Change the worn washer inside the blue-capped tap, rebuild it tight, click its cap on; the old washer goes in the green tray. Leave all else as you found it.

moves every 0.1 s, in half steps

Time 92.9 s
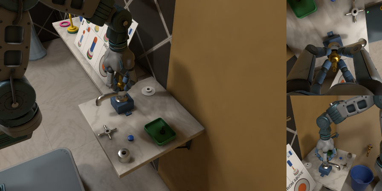C544 R481650418500600500416500554030t500476658i523500657m500525658r476500657e432547379

Rt500499499i496500500m500501499r504500500
Rt500507497i493500497m500490496r506500497
Rt500516493i481500491m500477490r518500491
Rt500524488i470500482m500467481r529500482
Rt500525486i467500479m500464478r532500480
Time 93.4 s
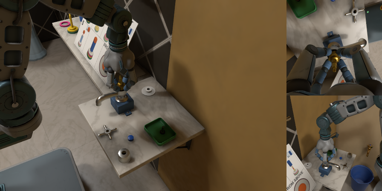C544 R481650418500600500416500554028t500477657i521500657m500524657r478500656e432547379

hold
hold
R500498500500542500500t500529482i462500472m500458470r538500473
R500498500498586501500t500530481i460500470m500456468r539500471
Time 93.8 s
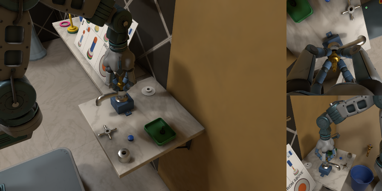C544 R481650418500600500429499570027t500478657i521500656m500523657r479500656e432547379

R500498500498606501500r540500471
R500498500499606498500t500530482
R500498500499606498500
R500498500500606500500
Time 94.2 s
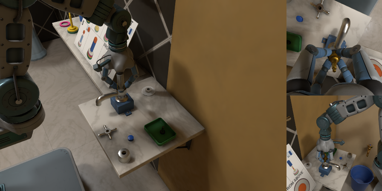C544 R480650418500600500498500600027t500478657i521500656m500523657r479500656e432546380

R500498500500606500500
R500498500500606500500
R501498502498606501500
R501498502498606501500
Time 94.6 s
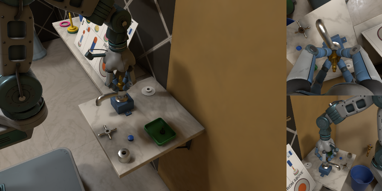C544 R480650418500600500569500573027t500478657i521500656m500523657r479500656e432546382

R500498500500606500500
R500498500500606500500
R500498500500606500500e500500500
R500498500500606500500
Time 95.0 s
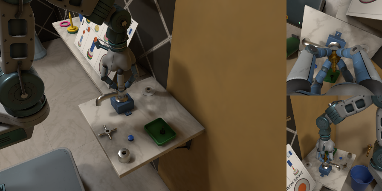C544 R480650418500600500600500504027t500478657i521500656m500523657r479500656e431545383

R500498500500606500500
R500498500500606500500
R500498500500606500500
R500498500500606500500
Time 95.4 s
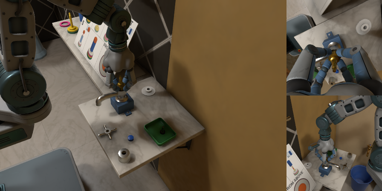C544 R480651418500600500574500433027t500478657i521500656m500523657r479500656e431545384

R500498500500606500500
R500498500500600500500
R500498500500574500500
R500498500500546500500
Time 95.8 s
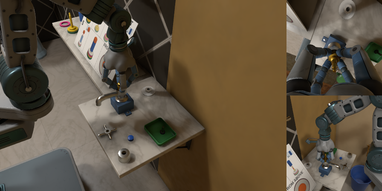C544 R481651418500600499521499402026t500478657i521500656m500523657r479500656e430544387

R500498500502532499500
R500498500502528499500
R500498500500528500500
R500498500500528500500e503500497
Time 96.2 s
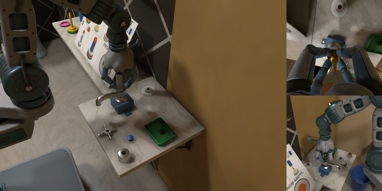C544 R481651418500600500502500400026t500478657i521500656m500523657r479500656e430544387

R500498500500522500500
R500498500500516500500
R500500500500498500500i459500469r540500470
hold
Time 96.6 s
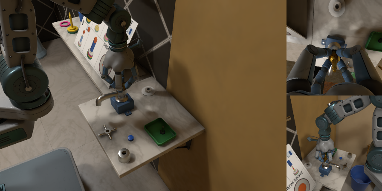C544 R481651418500600500500500400025t500478657i521500656m500523657r479500656e430544387

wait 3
R500498500t500518491i473500484m500471484r527500485
Rt500503499i495500498m500495498r505500498
Rt500498500i502500500m500502500r498500500
Rt500496500i504500500m500504500r496500500
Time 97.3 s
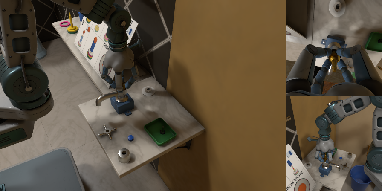C544 R481650418500600500499500400029t500477657i523500657m500524658r477500657e430544387

Rt500493500i508500500m500507500r492500500
R500498500500500500500t500491500i510500500m500508499r491500500
Rt500494500i507500500r493500500
R500500500m500503500r497500500
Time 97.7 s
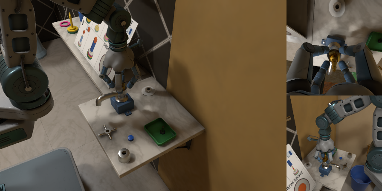C544 R481650418500600500498500400045t500468657i532500657m500532657r468500657e430544387

R500498500
R499478498
R500454500t500495500i505500500m500504500r495500500
R499426498
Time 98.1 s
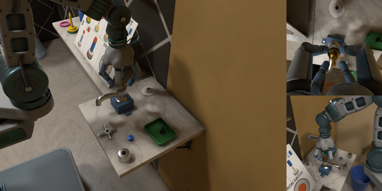C544 R481645418501600500498500400048t500467657i533500657m500534657r467500657e427543385

R500412492500502500500
R504432455500506500500
R509466417501510502500
R511496395499512502500
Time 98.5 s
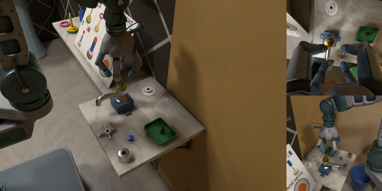C544 R481632409501600500495500400055t500463657i537500657m500537657r463500657e420542378

R510512392498514501500
R510520392500516500500
R510520392500516500500
R510522392498516501500e505502464
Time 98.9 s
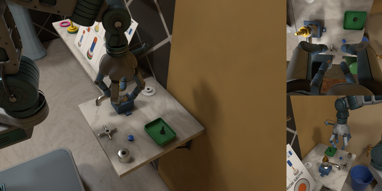C544 R483635386500600500484500401055t500463657i537500657m500537657r463500657e418542371

R509522394498516501500
R508530398500516500500
R509540411500514500500
R507550434500510500500
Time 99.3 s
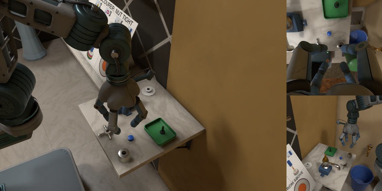C544 R485642365500600500473500404055t500463657i537500657m500537657r463500657e421543364

R504552455499508498500
R500544477
R500530492498502499500
R500516500
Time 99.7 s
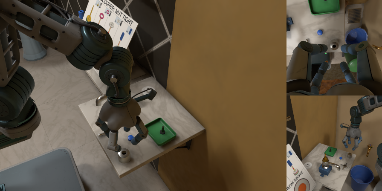C544 R485650359500600500470500405055t500463657i537500657m500537657r463500657e427544362

R501506502500502500500
R500500500
R500498500500500500500
R500502500
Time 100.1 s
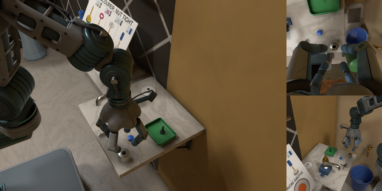C544 R486652359500600500469500405055t500463657i537500657m500537657r463500657e427544362

R500518500
R500538500
R501560502
R501574502
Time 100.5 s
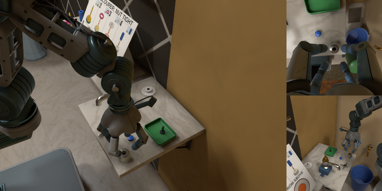C544 R486659359500600500469500405055t500463657i537500657m500537657r463500657e433545362

R500574500
R500560500t500504500i496500500m500495500r504500500
R498542501
R498528501t500504500
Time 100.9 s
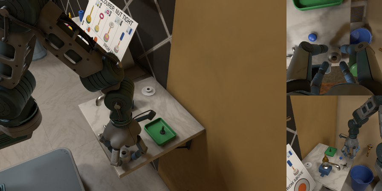C544 R486672359500600500469500405049t500465657i535500657m500534657r465500657e443549362

R500514500t500504500i496500500m500495500r504500500
Rt500504500i496500500m500495500r504500500
R500500500t500504500m500495500
Rt500504500i496500500m500495500r504500500
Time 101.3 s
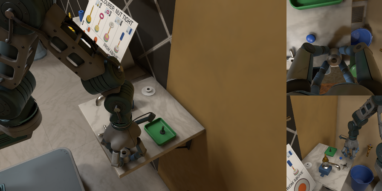C544 R486674359500600500469500405041t500470657i531500657m500529657r469500657e444550362

Rt500499500i496500500m500499500r504500500
Rt500499500m500501500
R500498500t500503499m500495498r502500499
R500480500t500509497i489500496m500486495r511500496
R499458502t500514494i480500491m500478490r519500491
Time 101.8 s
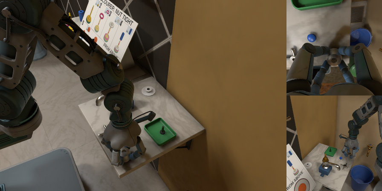C544 R486671359500600500469500405037t500471657i528500657m500527657r472500657e443549362

R498432515t500515494i478500489m500476489r522500490e447478504
R498418532
R496418553
R493428572
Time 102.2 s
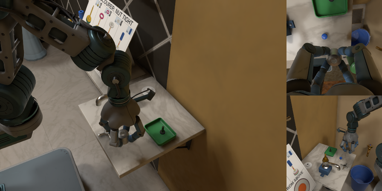C544 R485657365501600500469500405035t500472657i527500657m500527657r473500657e430544365

R492440585
R492448591
R491452596
R491454596
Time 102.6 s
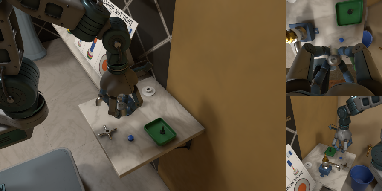C544 R483645384500600500469500405035t500472657i527500657m500527657r473500657e422543372

R492454593
R492454593e492500523
R491454596
R490462594
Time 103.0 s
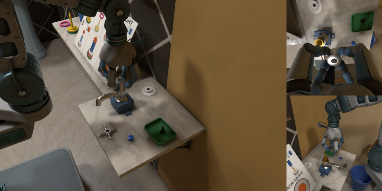C544 R481634406500600500469500405035t500472657i527500657m500527657r473500657e420543378

R491488583
R493516566
R498540538
R500552515
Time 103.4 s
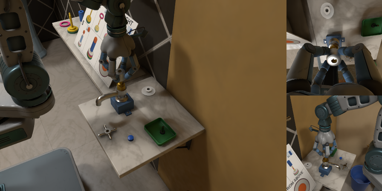C544 R480639418500600499469499405035t500472657i527500657m500527657r473500657e423543385

R500546500
R499532498
R499516498
hold
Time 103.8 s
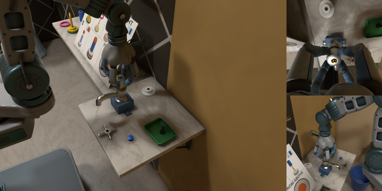C544 R480645418500600500469500405035t500472657i527500657m500527657r473500657e426543387

hold
hold
hold
R500502500
hold
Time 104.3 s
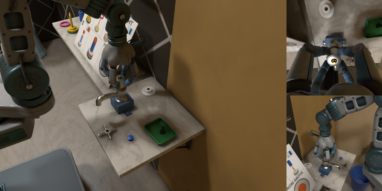C544 R480645418500600500469500405035t500472657i527500657m500527657r473500657e426543386

R500506500
R500510500
R500512500
R500510500
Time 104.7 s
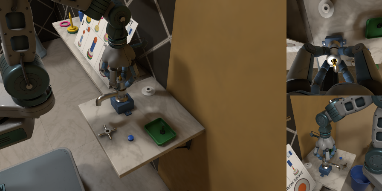C544 R480647418500600500469500405035t500472657i527500657m500527657r473500657e427543387

R500510500
R500510500
R500510500
R500510500
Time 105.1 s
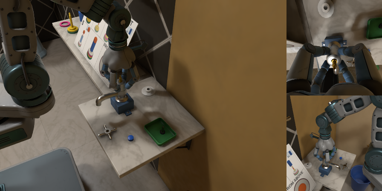C544 R480649418500600500469500405035t500472657i527500657m500527657r473500657e428544388

hold
R500506500
R500500500
hold
hold
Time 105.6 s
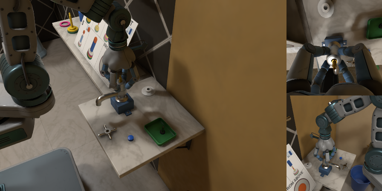C544 R480649418500600500469500405035t500472657i527500657m500527657r473500657e428544388

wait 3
Rt500507498i490500496m500488495r511500496
R500498500t500501500i499500500m500500499r500500499
Rt500498500i502500500m500502500r498500500
Rt500496500i504500500m500504500r496500500
Rt500493500i507500500m500509500r493500500
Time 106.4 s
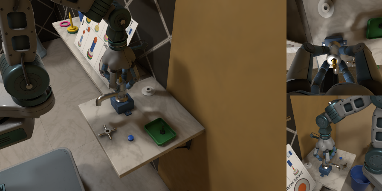C544 R480649418500600500469500405041t500470657i530500657m500529657r470500657e428544388

Rt500492500i507500500r493500500
Rt500496500m500506500
R500496500m500502500
R500480500
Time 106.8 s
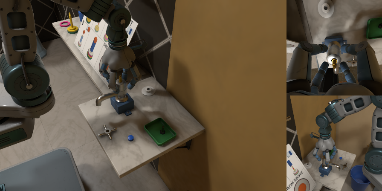C544 R480649418500600500469500405055t500463657i537500657m500537657r464500657e428543388

R499456498t500504500i496500500m500495500r504500500
R498428494
R496416485t500504500m500495500
R485444452t500504500i496500500m500495500r504500500
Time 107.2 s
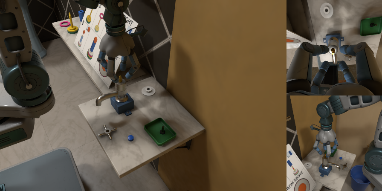C544 R480634416501600500469501405046t500467657i533500657m500532657r467500657e421543384

R476486418t500504500i496500500m500496500
R468518399501502502500i496500500r504500500
R469532401i497500499m500497499
R471544408t500506498i490500497m500489496r510500497
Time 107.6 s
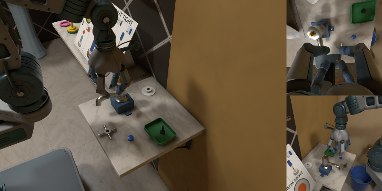C544 R474637398500600501468501405039t500471657i529500657m500529657r471500657e412543374

R474552420498500501500t500502499i497500499m500496499r502500499
R482556441t500506498i491500497m500490497r509500497e504498478
R488556462t500497502i504500502m500506502r496500502
R493546481t500497502
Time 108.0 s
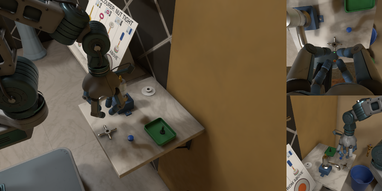C544 R470648384500600500468500405027t500475656i522500655m500521655r477500655e412543369

R496532493
R499514498
hold
R500500500
hold
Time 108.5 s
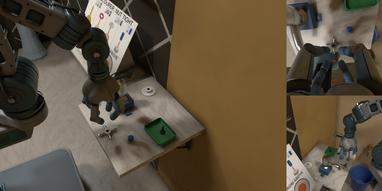C544 R469652384500600500468500405038t500472658i528500657m500528657r472500657e414542370

R500504500e504500493
R501518502e518500491
R501536502e534500495
R501560502e554504502
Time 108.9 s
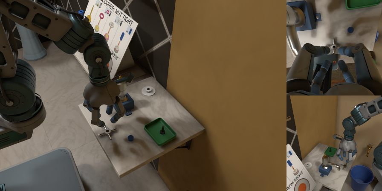C544 R470658384500600500468500405038t500472658i528500657m500528657r472500657e418543369

R498574501e568510506
R498572501e565516509
R500560500t500505500i495500500m500496500r504500500e554518508
R500544500e539516506
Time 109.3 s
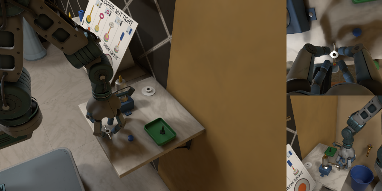C544 R469672384499600500468499405034t500474658i526500657m500527657r473500657e432546371

R500528500t500506500i495500500m500496500r505500500e526512503
R500514500t500506500i495500500m500496500r505500500
Rt500505500i495500500m500496500r505500500
Rt500506500i495500500m500496500r505500500
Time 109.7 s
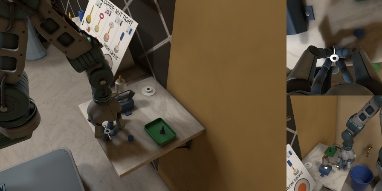C544 R469675384500600500468500405023t500480658i520500658m500522657r479500657e436547371

Rt500506500i495500500m500496500r505500500
Rt500502499i498500499m500499499r501500499
Rt500506496i490500495m500490496r510500495
R500498500t500512493i482500490m500482491r518500490
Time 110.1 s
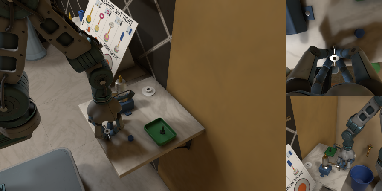C544 R469675384500600500468500405020t500482657i519500657m500521657r480500657e436547371

R500482500t500515492i477500487m500478488r523500488
R501460502r522500488e460490476
R501432504e438486461
R502410506500498500500e428486455
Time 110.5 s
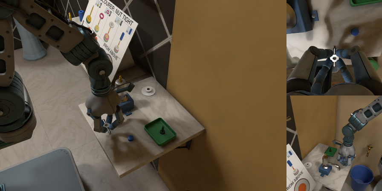C544 R469664384500600500468500405018t500483657i518500657m500520657r481500657e428545367

R504402515500496500500e434486464
R507402527501496502500
R513408542501496502500
R519418555501494502500
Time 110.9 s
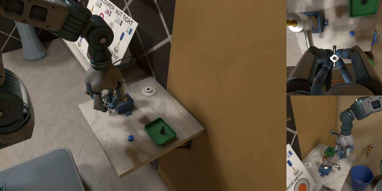C544 R471644391501600500471501404018t500483657i518500657m500520657r481500657e416543362

R523434570498494501500
R529448583498496501500
R530460589500496500500
R527470584501496502500
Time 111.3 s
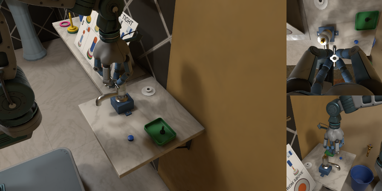C544 R477634408500600500475500403018t500483657i518500657m500520657r481500657e420543368

R523484570500496500500
R518498559
R512512536
R506518515
